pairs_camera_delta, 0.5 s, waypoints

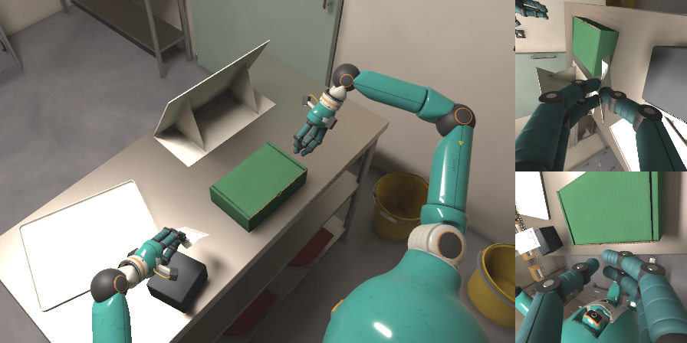R 121 -64 1260, -47 77 44, 66 -2 75, 3, tips 0 -11 145, 12 10 146, -12 9 146. L -197 168 1085, 41 -25 88, -27 89 38, 0, tips 0 6 145, 12 -8 146, -12 -5 146. Base. Camera 1158, 0 -61 -79

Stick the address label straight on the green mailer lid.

R: position x=-17 y=-23 z=+25 rotation rx=+0.4 ry=-0.4 rz=-0.6 grip=-1 thumb thumb_x=+0 thumb_y=-1 thumb_z=+0 index index_x=+0 index_y=+0 index_z=+0 middle middle_x=+0 middle_y=+0 middle_z=+1 | L: position x=+73 y=-70 z=+55 rotation rx=+0.7 ry=-14.4 rz=-19.5 thumb thumb_x=+0 thumb_y=-9 thumb_z=-4 index index_x=+0 index_y=+9 index_z=-4 middle middle_x=+0 middle_y=+10 middle_z=-5 | base forward=+0 left=+0 turn_left=+0.0
